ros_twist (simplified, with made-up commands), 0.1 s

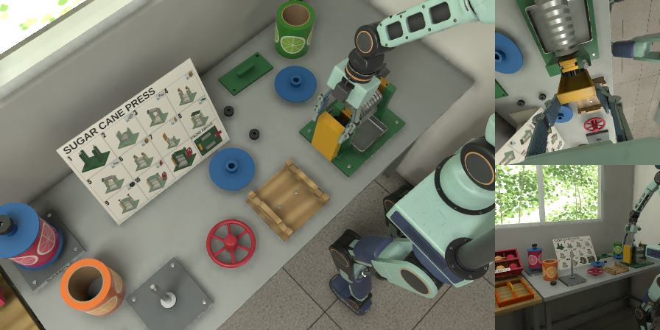R 351 111 966, -2 26 -97, -100 -7 0, 74. Base. Camera 42 625 1982, 32 -25 -91, -63 -78 -1

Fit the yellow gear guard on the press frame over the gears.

twist: {linear: {x: -0.009, y: -0.051, z: -0.024}, angular: {x: 0.00, y: 0.00, z: 0.00}}
gripper: {position: 0.069}
cmd_vel: {linear: {x: 0.000, y: 0.000}, angular: {z: 0.00}}
